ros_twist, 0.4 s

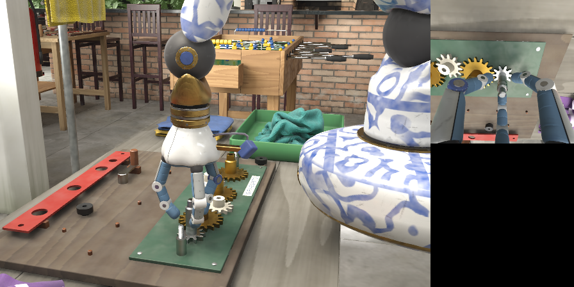R 390 145 70, 1 -1 -100, 47 88 0, 37, tips 0 -27 147, 23 13 146, -23 13 147. Base. Camera 170 784 397, 26 -92 -30, -96 -27 0

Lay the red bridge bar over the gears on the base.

twist: {linear: {x: -0.002, y: 0.000, z: 0.068}, angular: {x: 0.00, y: 0.00, z: 0.00}}
gripper: {position: 0.037}
thumb: {thumb_x: 0.000, thumb_y: 0.000, thumb_z: 0.000}
index: {index_x: 0.000, index_y: 0.000, index_z: 0.000}
middle: {middle_x: 0.000, middle_y: 0.000, middle_z: 0.000}
cmd_vel: {linear: {x: 0.000, y: 0.000}, angular: {z: 0.000}}
